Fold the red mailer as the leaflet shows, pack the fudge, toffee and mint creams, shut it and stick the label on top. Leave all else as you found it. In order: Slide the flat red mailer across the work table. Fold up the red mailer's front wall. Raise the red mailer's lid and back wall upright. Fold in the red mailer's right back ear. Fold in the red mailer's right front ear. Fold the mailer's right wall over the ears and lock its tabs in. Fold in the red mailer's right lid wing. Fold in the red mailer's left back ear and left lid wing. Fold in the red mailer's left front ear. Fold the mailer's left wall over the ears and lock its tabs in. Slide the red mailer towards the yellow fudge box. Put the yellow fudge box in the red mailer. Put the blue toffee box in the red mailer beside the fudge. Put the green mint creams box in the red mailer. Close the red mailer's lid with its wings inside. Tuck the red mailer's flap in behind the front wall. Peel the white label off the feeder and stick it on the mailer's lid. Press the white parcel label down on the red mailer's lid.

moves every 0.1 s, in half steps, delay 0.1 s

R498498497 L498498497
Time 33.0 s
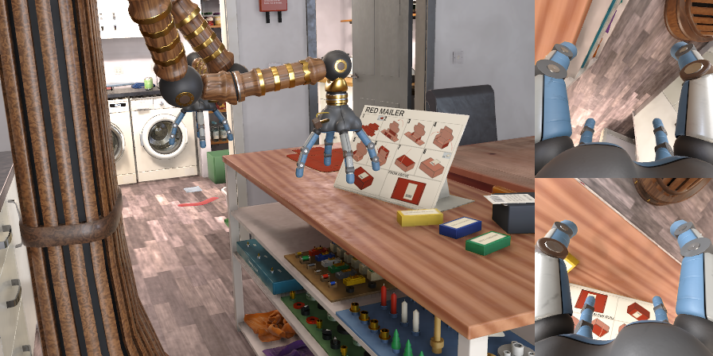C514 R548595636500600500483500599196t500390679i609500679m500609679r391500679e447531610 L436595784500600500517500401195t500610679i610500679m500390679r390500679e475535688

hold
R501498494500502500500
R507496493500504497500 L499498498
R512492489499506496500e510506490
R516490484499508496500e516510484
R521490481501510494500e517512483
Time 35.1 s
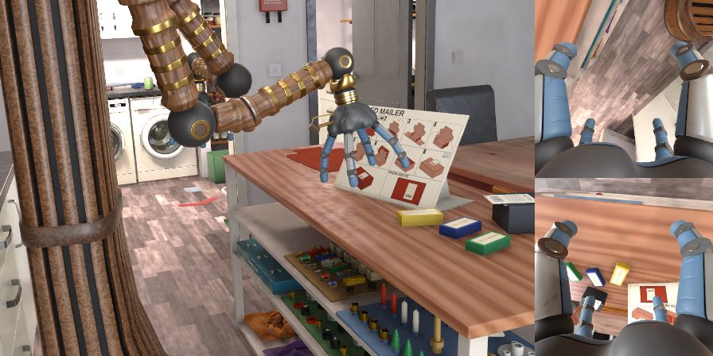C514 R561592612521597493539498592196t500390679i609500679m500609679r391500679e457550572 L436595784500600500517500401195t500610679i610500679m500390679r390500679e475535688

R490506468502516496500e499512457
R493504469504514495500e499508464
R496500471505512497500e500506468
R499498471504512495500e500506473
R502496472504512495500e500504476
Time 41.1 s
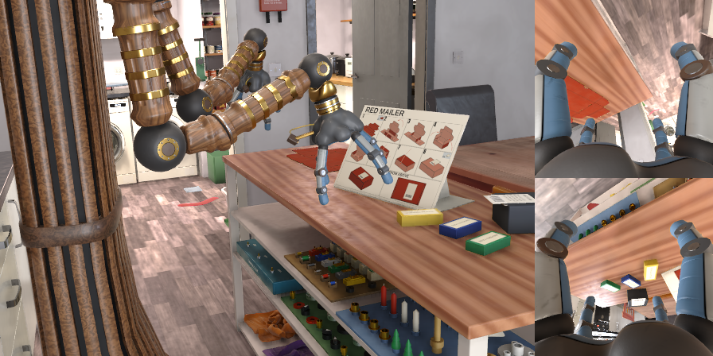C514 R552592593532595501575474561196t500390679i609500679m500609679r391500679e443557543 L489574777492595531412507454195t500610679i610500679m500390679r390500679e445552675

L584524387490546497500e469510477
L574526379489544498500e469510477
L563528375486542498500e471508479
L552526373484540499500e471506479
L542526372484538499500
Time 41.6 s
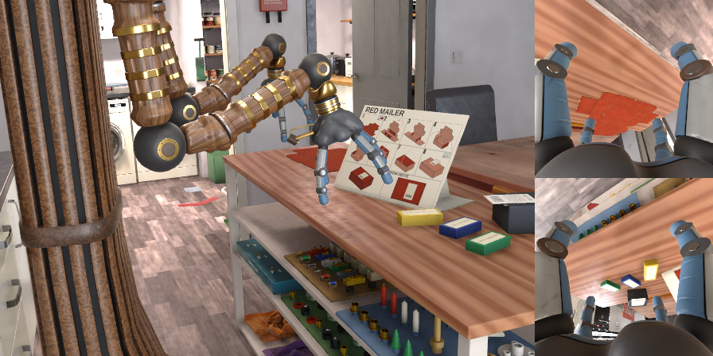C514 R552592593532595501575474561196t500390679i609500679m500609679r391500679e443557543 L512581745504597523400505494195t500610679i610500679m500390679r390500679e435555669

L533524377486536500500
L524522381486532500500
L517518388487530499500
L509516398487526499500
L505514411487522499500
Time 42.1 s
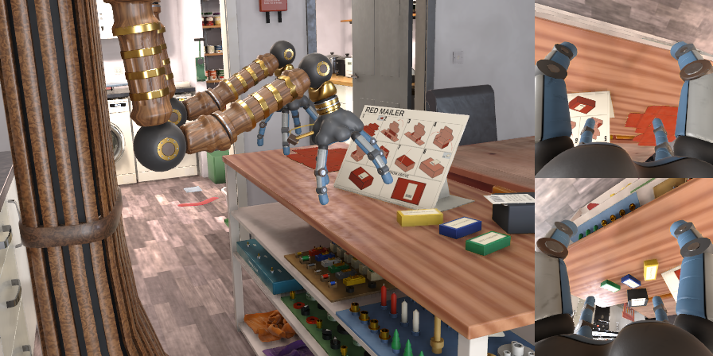C514 R552592593532595501575474561196t500390679i609500679m500609679r391500679e443557543 L520588711508599510404505526195t500610679i610500679m500390679r390500679e427556663

L501512421488520501500
L500508434490516500500
L499506447493514500500
L498504462494510502500
L497500478496506501500
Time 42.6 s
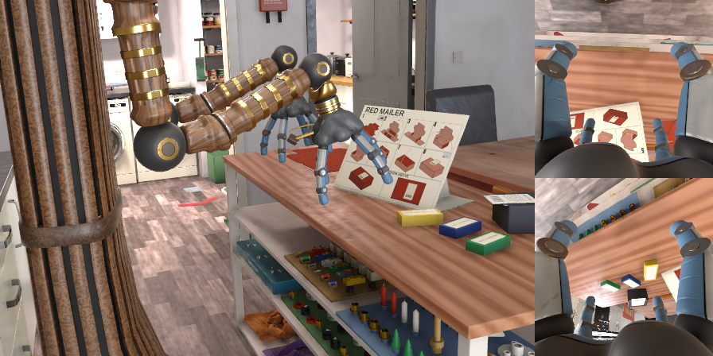C514 R552592593532595501575474561196t500390679i609500679m500609679r391500679e443557543 L521591691508600500410508542195t500610679i610500679m500390679r390500679e422557660

L498498490
hold
hold
hold
hold
hold
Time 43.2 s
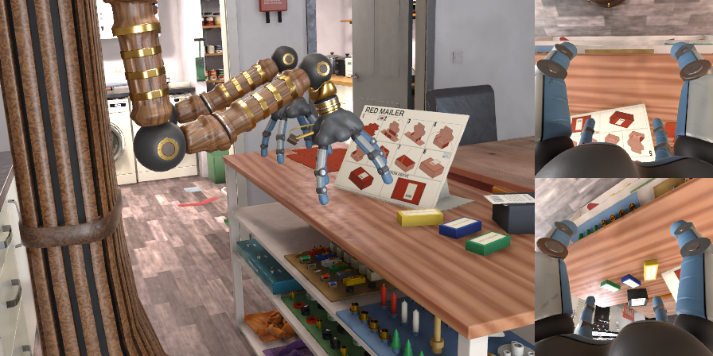C514 R552592593532595501575474561196t500390679i609500679m500609679r391500679e443557543 L521592688508600497411508544195t500610679i610500679m500390679r390500679e421557660

L497498500
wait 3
B500502500
B500506500
B501512501
B501519502
L498500504 B502525502
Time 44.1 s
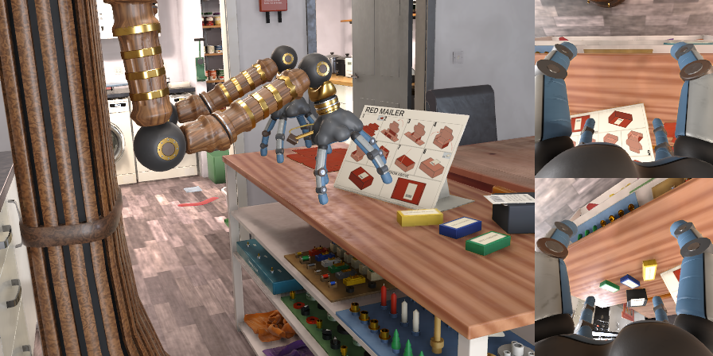C514 R552592595532595502575474561196t500390679i609500679m500609679r391500679e443557546 L520591690508600498411508544195t500610679i610500679m500390679r390500679e421557663

B502530502
B502534502
B502539503
B503544503
B503548503
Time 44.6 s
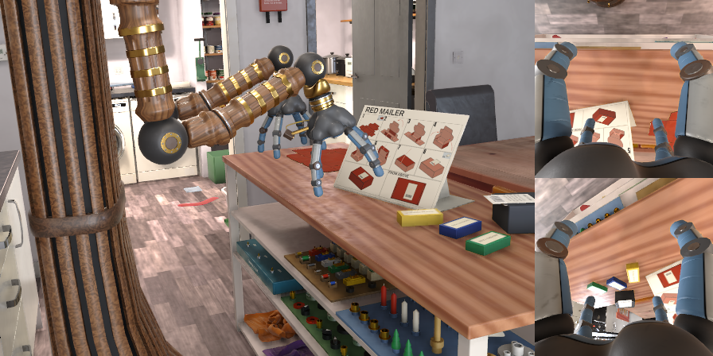C514 R550592613532595502574474562196t500390679i609500679m500609679r391500679e442557563 L518591708508600498410508544195t500610679i610500679m500390679r390500679e419557680

B503552504
B503556505
B504559504
B504561504
B504562505
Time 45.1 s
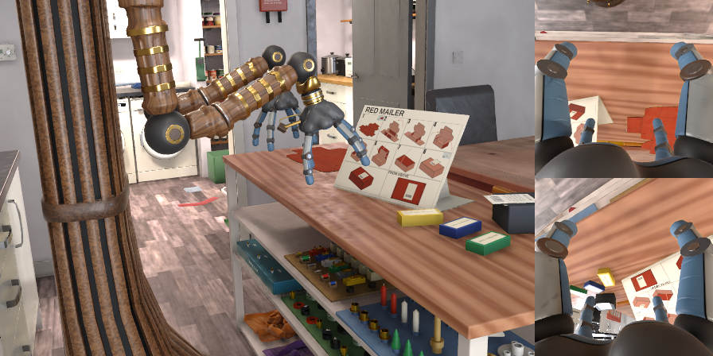C514 R547592645532595502573474563196t500390679i609500679m500609679r391500679e439557593 L513591739508600498410508542195t500610679i610500679m500390679r390500679e414557709

B504564505
B504565504
B504566504
B504566505
B504566505
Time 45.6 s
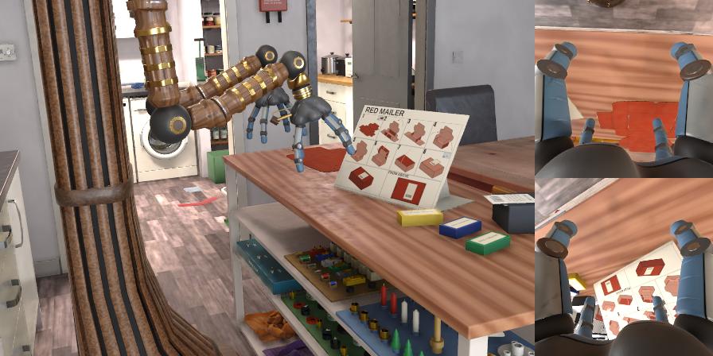C514 R542592683532595502572474565196t500390679i609500679m500609679r391500679e435557629 L507592776508600498409508541195t500610679i610500679m500390679r390500679e408557745

B504564505
B504562505
B504560505
B503558504
B503555504
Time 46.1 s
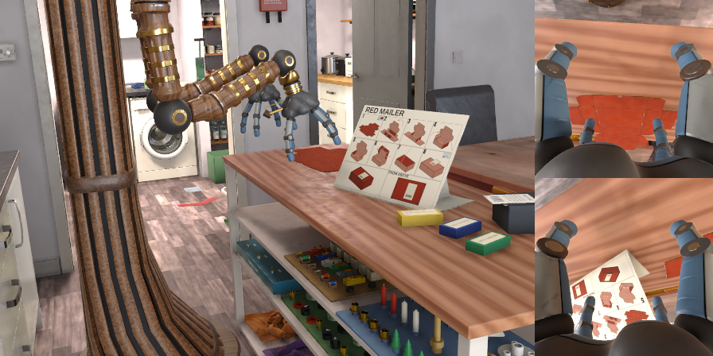C514 R536592720532595503571474566196t500390679i609500679m500609679r391500679e431557664 L499592813508600498408508539195t500610679i610500679m500390679r390500679e402557780

B503551503
B503547503
R499500496501500502500 B503543503
B503538503
B502533503
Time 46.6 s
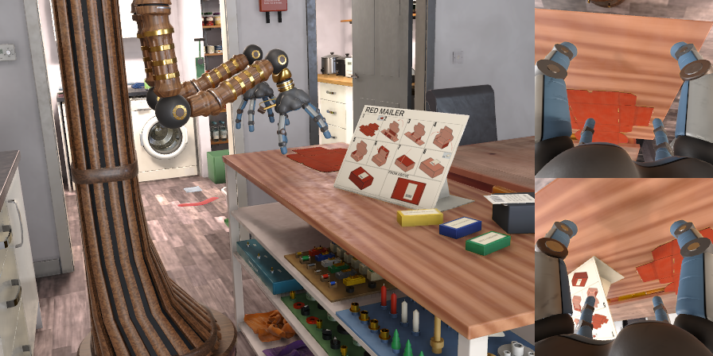C514 R532592749531595503570475567196t500390679i609500679m500609679r391500679e427557692 L493592842508600498408508538195t500610679i610500679m500390679r390500679e396557807

R499498496 B501528502
B501523501
B501517501
B501511501
B501505501
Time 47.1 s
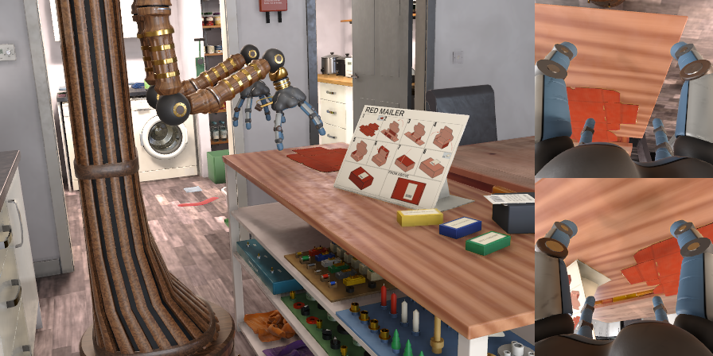C514 R529591765531595504570475567196t500390679i609500679m500609679r391500679e425557706 L490592857508600498408509537195t500610679i610500679m500390679r390500679e393557821

hold
hold
hold
hold
hold
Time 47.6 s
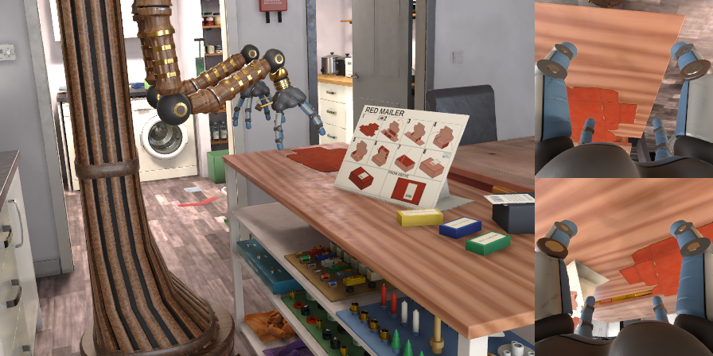C514 R529592766531595504570475567196t500390679i609500679m500609679r391500679e425557708 L490591858508600498407508537195t500610679i610500679m500390679r390500679e393557822

R523500515500496500500t500504500i496500500m500496500r504500500 L528500502500500497500t500496500i496500500m500504500r504500500
R548500530500492497500t500504501i494500502m500494502r506500502 L562500505503500493500t500496501i493500502m500507502r507500502
R569504542500488497500t500516504i476500506m500476506r524500506 L586502508504500492500t500484504i476500506m500524506r524500506
R578506548500486497500t500502500i499500500m500499500r501500500 L598506507505500489500t500498500i499500500m500501500r501500500
R582506550500486497500t500510502i484500503m500484503r516500503 L602506506504502488500t500490502i484500503m500516503r516500503
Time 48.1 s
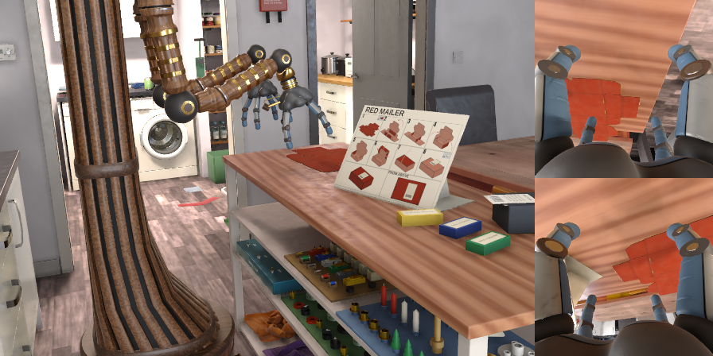C514 R536592770531595505566474570190t500395680i604500680m500604680r396500680e432555714 L499592859511599499408511537190t500606680i604500680m500396680r396500680e401556825

R580508551502484496500t500494497i510500496m500510496r490500496 L601508505505502487500t500506497i510500496m500490496r490500496
R580510551502484496500t500504500i493500500m500493500r507500500 L599510506505500487500t500496500i494500500m500506500r506500500
R582512550502484496500t500493498i511500496m500511496r489500496 L601512507507500485500t500507497i511500496m500489496r489500496
R582516550502482496500 L602516506507500485500t500505499
R580522551502482496500 L602522506506502484500
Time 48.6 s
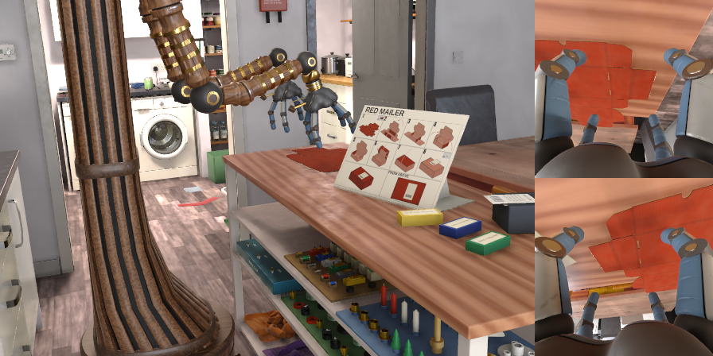C514 R562596786532594510554473580175t500401680i595500681m500595681r405500681e451549726 L531595862522598504410519538176t500599680i596500681m500404681r404500681e419552829

R578526548501482494500i504500499m500504499r496500499 L598526507506502484500i504500499m500496499
R573528544503482493500 L591530507506500484500
R557530536504484495500 L574530504507500485500r499500500
R537528525502488496500 L552528500505500487500
R518516512 L523516498
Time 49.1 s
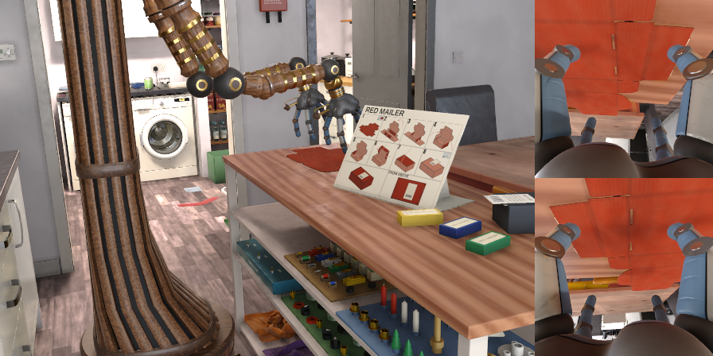C514 R583604799532593516539471587190t500395679i605500679m500605679r395500679e469539735 L557604864533594508413527540190t500605679i605500679m500395679r396500679e433547832

hold
R496498498502498499500 L496498498
hold
hold
hold
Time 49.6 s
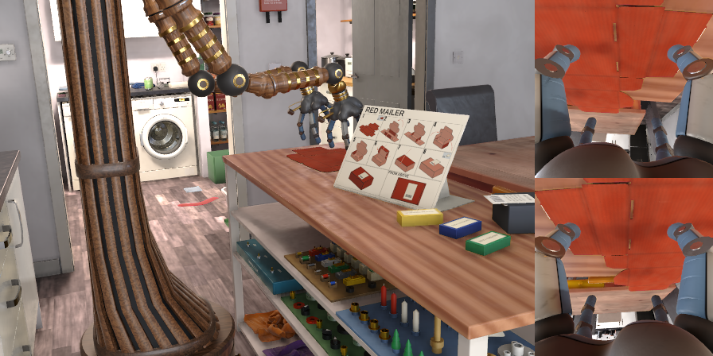C514 R585606801533593518536470588190t500395679i605500679m500605679r395500679e471538736 L561606864537593509414530541190t500605679i605500679m500395679r395500679e433547832

hold
R523498508504500492500 L524498510503500490500
R551498518507502483500 L552498522505500482500
R574500526513502476500 L573498531507498475500
R585500531515502472500 L581500536510498469500
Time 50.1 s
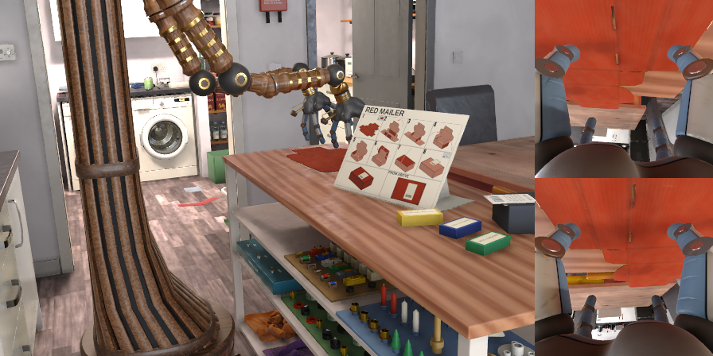C514 R591606803538590520535466587190t500395679i605500679m500605679r395500679e473536737 L567606867542590510416535541190t500605679i605500679m500395679r395500679e436546832

R576498525515502470500 L573500531511498468500
R560498519514502468500 L559500525510498469500
R540502511512502472500 L538500515509498471500
R522508507510502476500 L520508508510498476500
R510520500507502483500 L508524501509498481500
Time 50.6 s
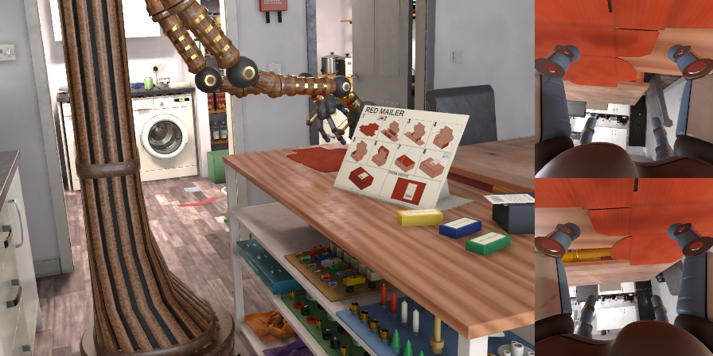C514 R611607811560575530525448582190t500395679i605500679m500605679r395500679e479532739 L586606875564575518427552543190t500605679i605500679m500395679r395500679e440543834

R503532498505502487500 L504532499505498487500
R499530498 L500530497
R493522500 L495522493500500497500
R484512499 L489514488
R477512499 L483514483499500498500
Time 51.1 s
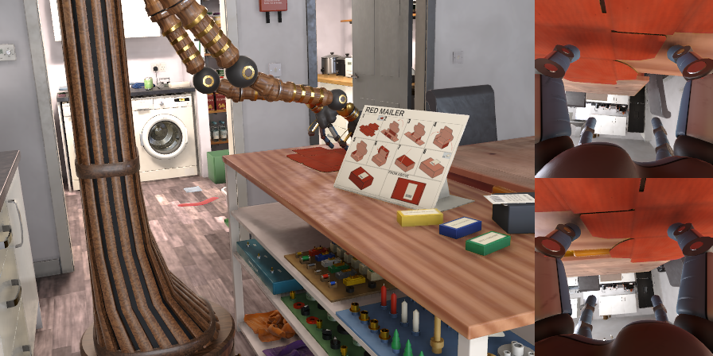C514 R613612811567567531520443580189t500396679i605500679m500605679r395500679e479531740 L588612875571567522431557545189t500604679i605500679m500395679r395500679e438544833

R472510498t500497499 L479512478t500503499
R466510497t500495498 L474510477t500505498
R457510491t500494498 L464508477496498501500t500507498
R449508482503502505500t500492498 L452510477494500502500t500508498
R442510477503502508500t500491498 L444508476492500503500t500510498
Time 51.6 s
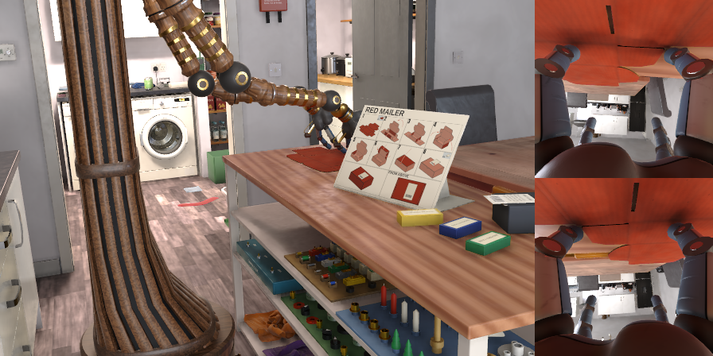C514 R606613811568567531519444580184t500401680i605500679m500605679r395500679e472537737 L582613871570567523431556546184t500599680i605500679m500395679r395500679e432547831

R438510475501502509500t500490497 L438510475492500506500t500511497
R436510474501502509500t500489497 L438512475493500505500t500511497
R438510475501502509500t500489497 L438512475493500505500t500511497
R438512475t500489497 L438512475495500506500t500512497
R438512475500500507500 L438514475495498506500
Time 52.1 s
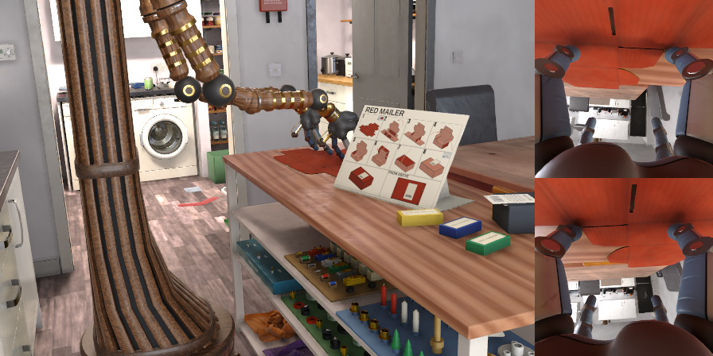C514 R591613805564571529523446581188t500398679i605500679m500605679r395500679e458546730 L568613865568571520430554546187t500602680i605500679m500395679r395500679e419552827

R436514472501502509500t500489497 L439514472492498506500t500511496
R439514469501502509500 L439514469492500506500t500511496
R440514467501502509500 L441514465493500505500
R444514461503502508500 L445514463492500503500
R446514458503502508500 L447514459491500504500
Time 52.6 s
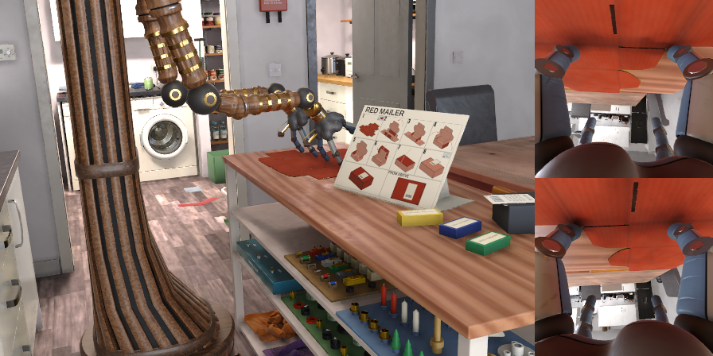C514 R576614798560575527526450582189t500396679i605500679m500605679r395500679e446552722 L553614858563575519427550546190t500605679i605500679m500395679r395500679e406555824

R446514455503502508500t500489496 L447514456492500506500
R449514452503502508500 L451514454
R451514451500502507500 L452514453492498503500
R453514450500502507500t500488496 L451514451492500503500
R453514450502502506500 L454514452492500503500t500508498
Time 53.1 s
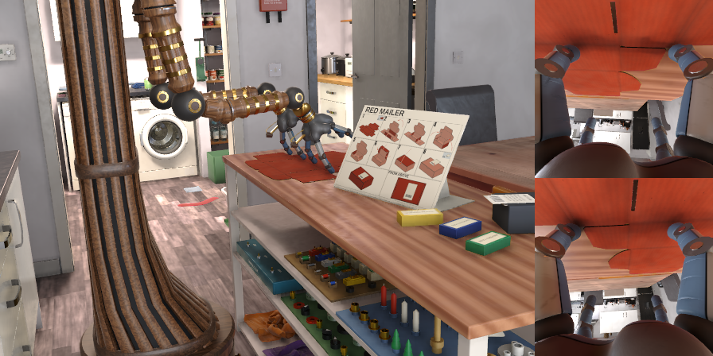C514 R563615788556579526529452583189t500396679i605500679m500605679r395500679e435555714 L541615848559579517425547546191t500606678i605500679m500395679r395500679e396557821

R454512449502502506500 L455514451492498503500t500507498
R456514448503502508500 L458514447492498503500t500505498
R459514446 L461514444491500501500t500504499
R461514442503502505500 L465512444491500501500t500502499
R463514440502502506500t500491497 L467512440491498501500t500502500
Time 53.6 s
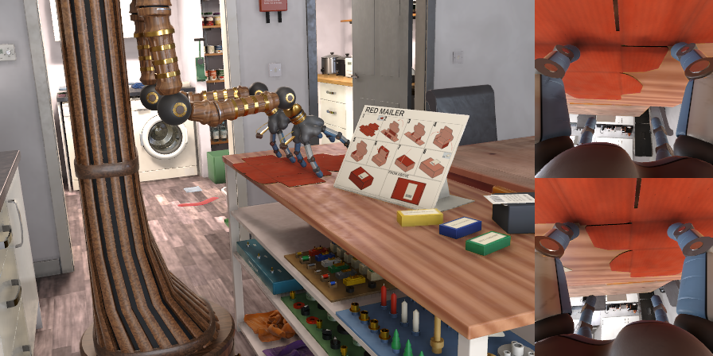C514 R552615775553582524531455584191t500394678i605500679m500605679r395500679e424557707 L530615835555582515423544547194t500609677i605500679m500395679r395500679e387557819

R466512441 L469512439491498501500t500501500
R464512442503502505500t500492498 L466512441t500500501
R464512445505502507500 L464512445490498500500t500499500
R463512455503500505500 L464512457490498500500t500499500
R464512467502500503500t500492498 L467512467493498500500
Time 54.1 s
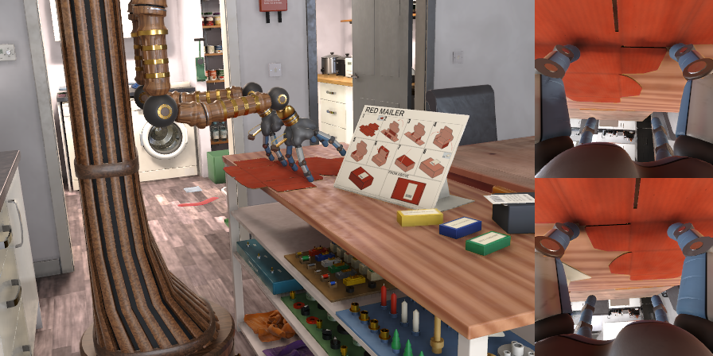C514 R543616761549584522534458584191t500394679i605500679m500605679r395500679e415557701 L522616821552585513421541546192t500607678i605500679m500395679r395500679e382557818

R467512477e474498477 L468510476t500501500
R470512482505502504500t500493498e477498477 L472510481492498499500
R471512484 L473510482t500503500
R471512484505502504500t500493498 L473510482493498500500
R470512485 L472510485t500505499
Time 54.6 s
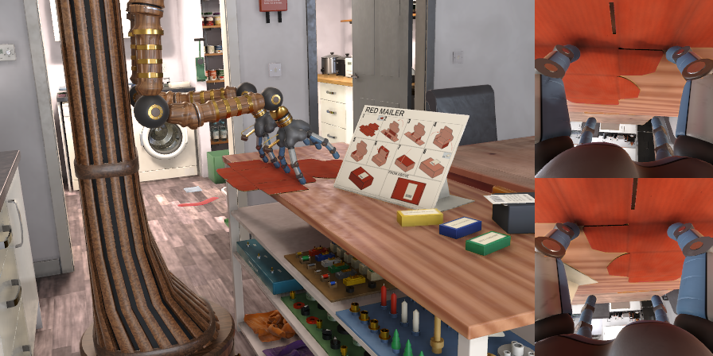C514 R536616755547586521535460585191t500394679i605500679m500605679r395500679e409556696 L515617815550586512421540546187t500602680i605500679m500395679r395500679e376556817

R472512488505502504500t500494498 L474510487t500506498
R479510491 L479510491t500507498
Lt500508498
Lt500509498
hold
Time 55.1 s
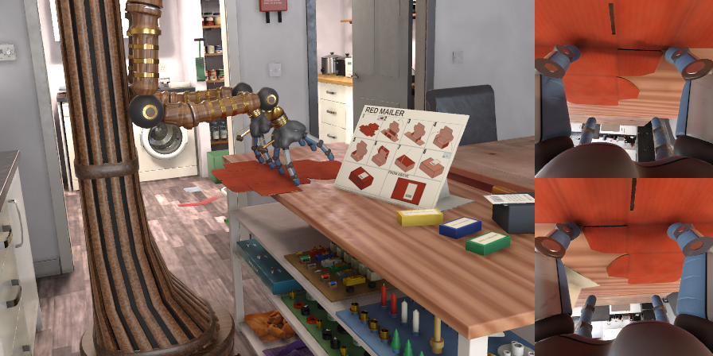C514 R532617753545587521536461585191t500394679i605500679m500605679r395500679e406556694 L511617813549586511420539546187t500601680i605500679m500395679r395500679e373556817

R496506498 L496508498t500510497
R502494499t500494498 L503496505t500510497
R509478499t500500499i497500500m500497500r503500500 L511484509496500498500t500510497
R502476499503502498500t500511501i492500500m500492500r508500500 L503482505t500504498
R484486499t500516501i488500500m500488500r512500500 L487488495500500500500t500496501
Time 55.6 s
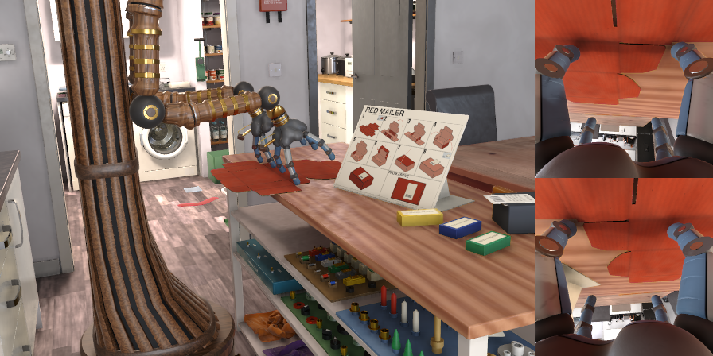C514 R533615752545587522536460584194t500391677i604500679m500604679r396500679e407556695 L513616814549587510420540546195t500611677i605500679m500395679r395500679e375556817

R458496493499502498500t500512501i489500500m500489500r511500500 L464496484504500499500t500494502
R438500488t500507500i489500500m500489500r511500500 L446500475508500501500t500495502
R418502484496500498500t500505500i488500500m500488500r512500500 L444502473508500501500t500497501
R406502481t500506500i488500500m500488500r512500500 L455504478507500503500
R400504480497500500500t500507500i488500500m500488500r512500500 L474510487
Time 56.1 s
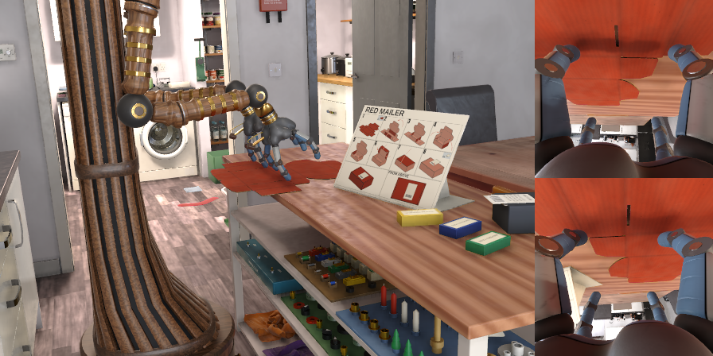C514 R521614750546587520537461584157t500409679i586500679m500586679r414500679e396554688 L503614810548587514420537548191t500605679i605500679m500395679r395500679e367555817

R400506483497500500500t500509500i488500500m500488500r512500500 L489514495
R400506483496500498500t500509500i488500500m500488500r512500500 L497516500
R398506484496500498500t500509500i488500500m500488500r512500500 L498518501
R396506485497500500500t500510500i488500500m500488500r512500500 L498518501
R398508487497500500500t500509500i488500500m500488500r512500500 L498524501
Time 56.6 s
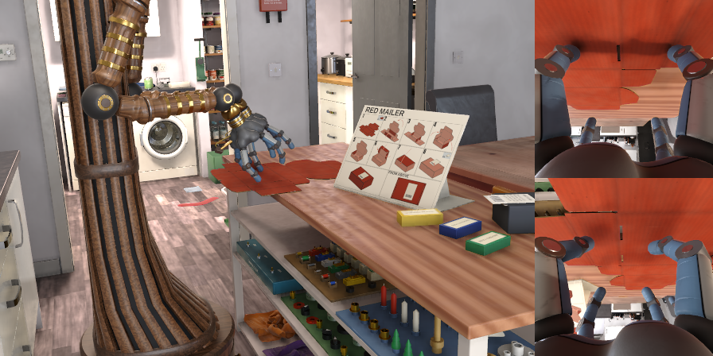C514 R493615745547586517536463586125t500422679i567500679m500567679r433500679e374544675 L500617808547587516419535548190t500605679i605500679m500395679r395500679e365554817

R400510490t500511500i495500500m500495500r505500500 L498524501
R403514497t500512500i495500500m500495500r505500500
R413520508t500512500 Li501504500
R423524515t500503500i493500499m500493499r507500499 Lt500502499
R444526515t500512497i478500494m500478494r522500494 Lt500503499i502505500
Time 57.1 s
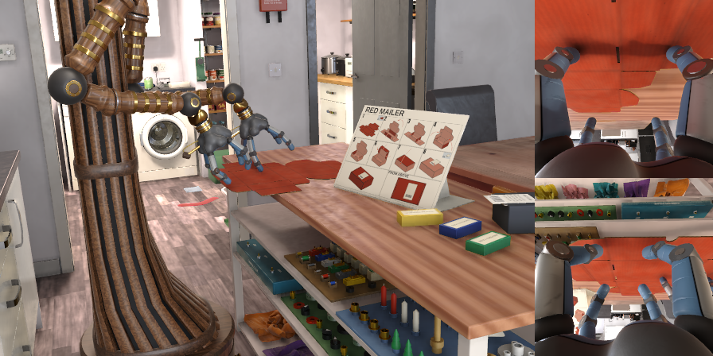C514 R468617743548586516536464586099t500438679i557500679m500557679r443500679e355531668 L500618808545588515419533549188t500603679i604497679m500395679r395500679e367555817

R466528511t500504500i501500500m500501500r499500500
R487536506r493500502 Lt500503500i502506500
R500544503 L498520501501498492500
R510536503i504500501m500504501 Lt500503500i503507500
R513522505r499500500 Lt500503500
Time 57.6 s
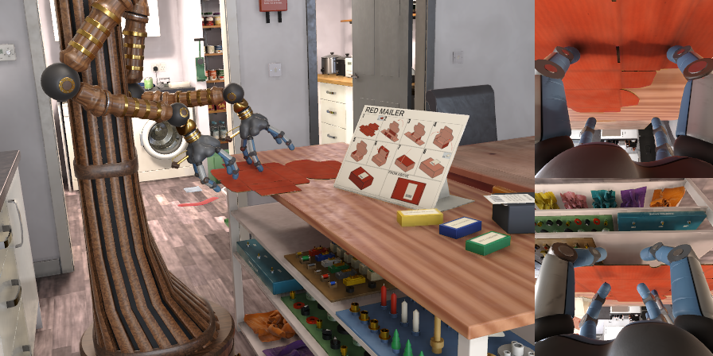C514 R458626746548586516536464586087t500446679i553500678m500553678r448500679e352529670 L500618808545588514419533549189t500604679i604498679m500395679r395500679e367555817

R527508510 Lt500503500i503507500
R536500513
R538496512
R530494511 Lt500503499i504507499
R517482507
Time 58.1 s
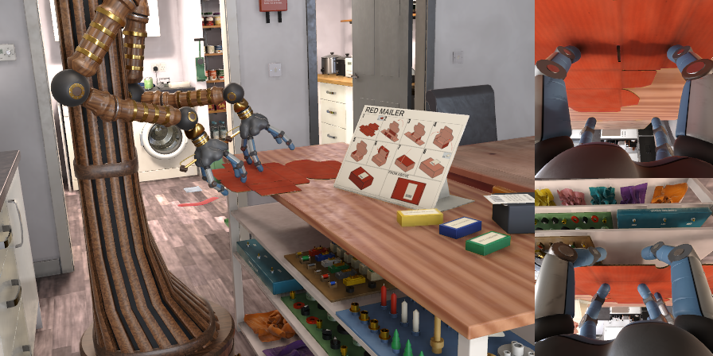C514 R465630748548587516536464586090t500446679i555500679m500555679r446500679e358534673 L500618808545588514419533548190t500605679i604499680m500395679r395500679e367555817

R508468501 Li504507498
R510452503
R516442506498498501500
R529442509496498505500
R542450514495500511500t500503499
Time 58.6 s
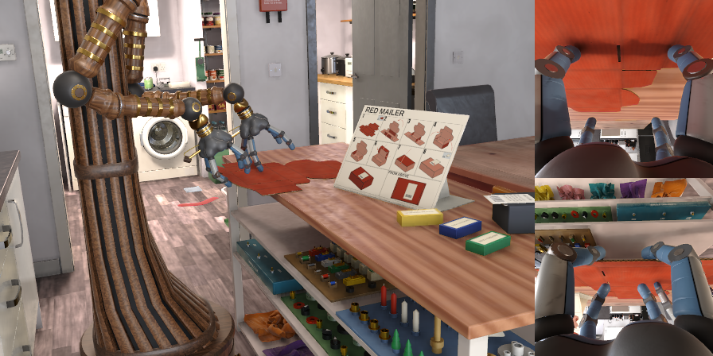C514 R468621749547587516536464586092t500443679i555500679m500555679r446500679e359535672 L500618808545588515419533548190t500605679i604499679m500395679r395500679e367555817

R554462518493500517500 Li505507498
R562472522492500520500t500504499i498502499
R569486525492500523500
R569500525491500526500i497504499
R562510522492500523500t500505499i496504499 L494522502t500502499i506508499
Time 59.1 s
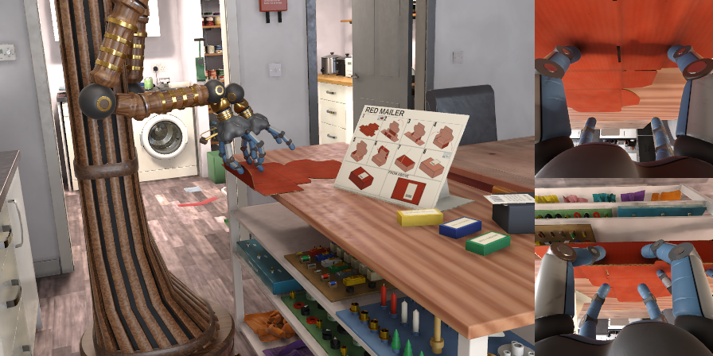C514 R480613753535593512540473588092t500443679i557497679m500555679r446500679e376547683 L500618808545588515419533548190t500605679i604499679m500395679r395500679e367555816

R553514519493500517500i495505499
R534510513495502511500
R516500506i493506499 Li507508498
R511480502499500506500t500498500i493506499
R515464504497500510500t500497501i493506499
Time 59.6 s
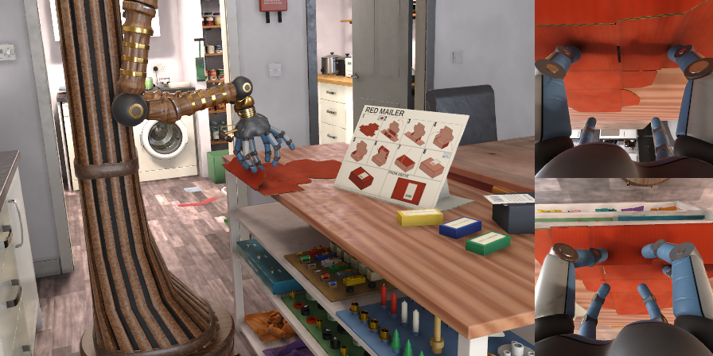C514 R492615757519598506543486589087t500448678i557498679m500555679r446500679e394554693 L500618808545588515419533547190t500605678i603499679m500395679r395500679e367555817

R515468507495502513500 Lt500502500i508508497
R511482505495502513500
R503504500495502513500i500499500
R496524498495500513500i503497501
R490536497495500513500i504497501 Lt500501500i509508497
